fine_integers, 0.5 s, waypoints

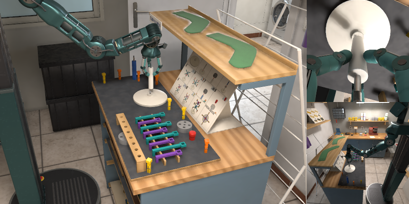R 571 -76 163, 1 1 -100, -15 -99 -1, 20, tips 0 -18 152, 16 9 152, -16 9 152. Base. Camera 114 -1439 834, 28 81 -51, 95 -32 1
57144,-7634,16255,-31207,2434,-161,1971,0,-1839,15223,1551,896,15217,-1573,908,15238,0,0,0

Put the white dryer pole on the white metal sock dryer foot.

56904,-7888,15054,-31297,2029,9,471,0,-824,14775,287,216,14552,-275,188,14536,-15,0,3
